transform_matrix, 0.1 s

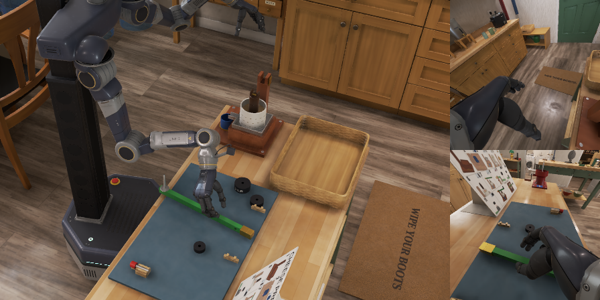R 528 -425 68, 47 -20 -86, -40 -92 0, 34, tips 15 22 124, 24 71 126, 6 71 125, -10 40 66, -21 39 60. L 524 348 292, 18 -27 -95, -82 -57 1, 96, tips 15 12 123, 21 -106 124, 4 -106 125, -13 -107 122, -28 -104 102. Base. Camera 695 -1633 1450, -9 73 -68, 99 15 3
right matrix: 0.787 -0.395 0.473 0.528 -0.338 -0.919 -0.205 -0.425 0.515 0.001 -0.857 0.068; gripper: 0.034; thumb: 0.015 0.022 0.124; index: 0.024 0.071 0.126; middle: 0.006 0.071 0.125; ring: -0.010 0.040 0.066; little: -0.021 0.039 0.060
left matrix: 0.539 -0.824 0.175 0.524 -0.777 -0.567 -0.273 0.348 0.324 0.011 -0.946 0.292; gripper: 0.096; thumb: 0.015 0.012 0.123; index: 0.021 -0.106 0.124; middle: 0.004 -0.106 0.125; ring: -0.013 -0.107 0.122; little: -0.028 -0.104 0.102
base: 0.000 0.000 0.000

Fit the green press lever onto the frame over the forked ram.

right matrix: 0.788 -0.395 0.472 0.536 -0.339 -0.919 -0.204 -0.428 0.514 0.001 -0.858 0.045; index: 0.024 0.072 0.126; middle: 0.007 0.071 0.125; ring: -0.010 0.041 0.065; little: -0.021 0.039 0.059
left matrix: 0.539 -0.824 0.175 0.524 -0.778 -0.567 -0.272 0.348 0.323 0.010 -0.946 0.292
